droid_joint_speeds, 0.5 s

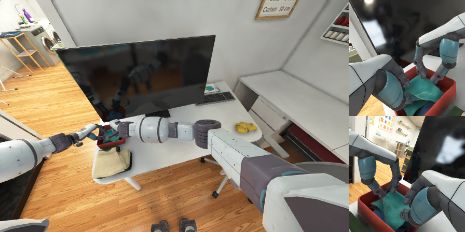R joints 60 1 -90 76 12 -41 75, 617 380 361, 8 35 -93, 85 46 25, 14, tips 23 41 153, 28 74 153, 6 76 155. L joints 53 75 -86 93 27 1 66, 606 464 360, 21 -30 -93, -96 14 -26, 12, tips 23 -42 152, 29 -76 153, 6 -74 154. Torso joints 570. Base. Head -5 48. Camera 104 -7 1073, 67 -6 -74, -9 -100 0

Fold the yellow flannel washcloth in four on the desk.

[0.03, 0.05, 0.03, 0.19, 0.03, -0.15, 0.00, 0.75, -0.002, -0.004, 0.002, 0.004, 0.007, 0.005, 0.000, 0.003, 0.000, 0.12, 0.12, -0.08, 0.18, 0.03, -0.06, 0.01, 0.74, -0.002, 0.010, 0.001, 0.002, -0.007, 0.001, 0.000, -0.013, -0.001, 0.000, 0.000, 0.000, 0.000, 0.00, 0.00]
